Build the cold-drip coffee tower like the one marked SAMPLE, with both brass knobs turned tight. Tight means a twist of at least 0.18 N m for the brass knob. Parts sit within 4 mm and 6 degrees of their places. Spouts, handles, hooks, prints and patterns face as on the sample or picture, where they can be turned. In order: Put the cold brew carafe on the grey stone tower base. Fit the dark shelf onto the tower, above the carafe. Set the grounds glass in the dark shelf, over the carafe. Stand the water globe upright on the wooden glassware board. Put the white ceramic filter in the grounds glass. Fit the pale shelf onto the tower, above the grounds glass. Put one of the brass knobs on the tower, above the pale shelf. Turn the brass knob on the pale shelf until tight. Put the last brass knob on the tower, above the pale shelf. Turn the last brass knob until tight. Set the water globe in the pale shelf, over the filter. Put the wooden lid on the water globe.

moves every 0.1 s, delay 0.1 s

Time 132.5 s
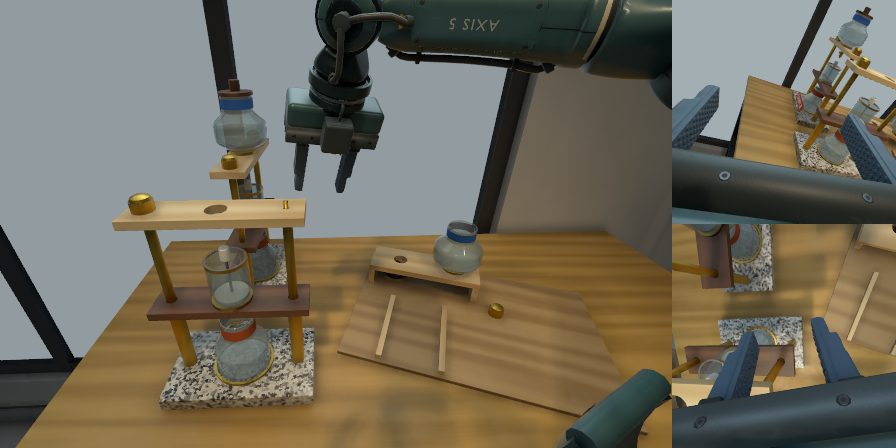C528 R496546360481593532597513519048e574501317 L396549279507506600599484494110e406609186 E472529

R551527508505504497500e542533495
R551529507502503495500e537536495
R550529506499503494500e532536494
R551530505496504494500
R552530504494504494500
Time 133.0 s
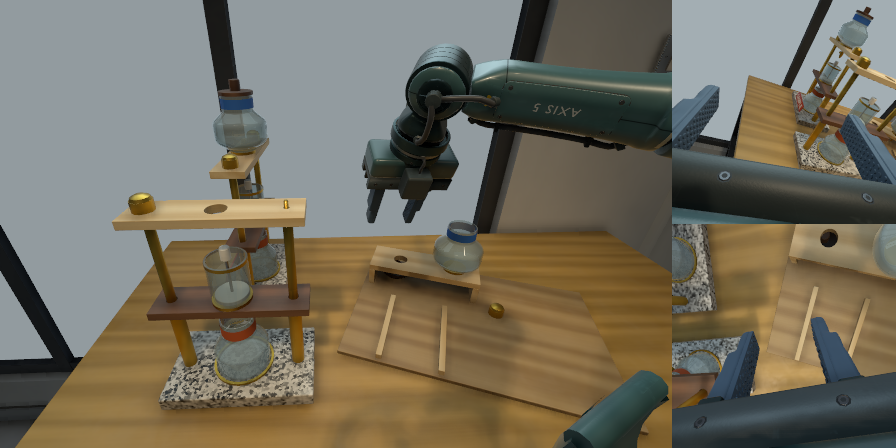C528 R523561364489592537599506513048e595518314 L396549279507506600599484494110e406609186 E472529

R551530503492503494500
R550531503490503494500
R550532503488503495500
R548532503487503497500
R548533503487503498500
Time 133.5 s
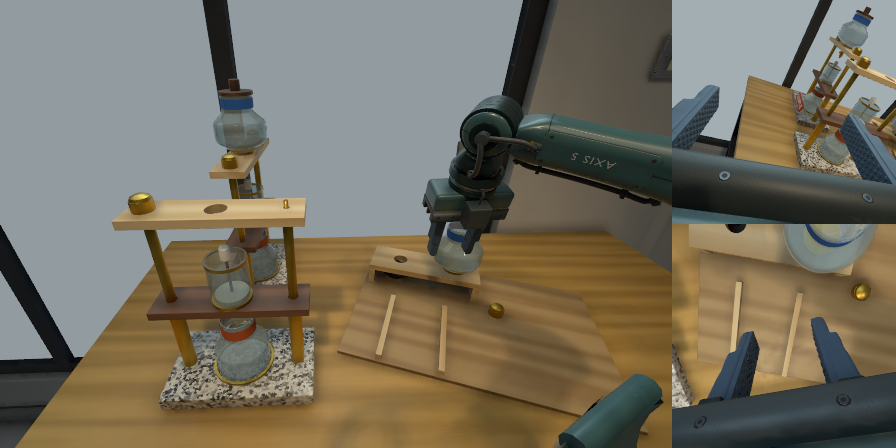C528 R550578366500598521600499507048e607533308 L396549279507506600599484494110e406609186 E472529

R546534503488502499500
R544535504489501500500
R541537504491501501500
R532534504
R521528504498500500500
